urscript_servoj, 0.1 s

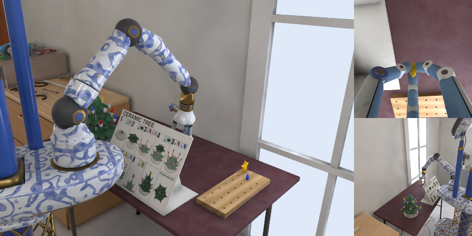R joints -25 41 -17 100 26 46 6, 515 128 897, -7 12 -99, 97 -22 -9, 8, tips 0 -13 147, 11 6 146, -10 6 147. Torso joints 572. Base. Camera -26 -1046 1514, 38 85 -37, 92 -40 1
servoj([-0.4285, 0.7154, -0.2986, 1.7377, 0.4520, 0.8089, 0.0965])
rq_move(240)
set_thumb([0.000, -0.013, 0.147])
set_index([0.011, 0.006, 0.146])
set_middle([-0.010, 0.006, 0.147])
set_torso([0.572])
set_base([0.000, 0.000, 0.0000])

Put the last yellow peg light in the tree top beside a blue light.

servoj([-0.5006, 0.6777, -0.2725, 1.7573, 0.4675, 0.8241, 0.1770])
rq_move(255)
set_thumb([0.000, -0.004, 0.142])
set_index([0.000, 0.000, 0.140])
set_middle([0.001, -0.001, 0.140])
set_base([0.000, 0.000, 0.0001])
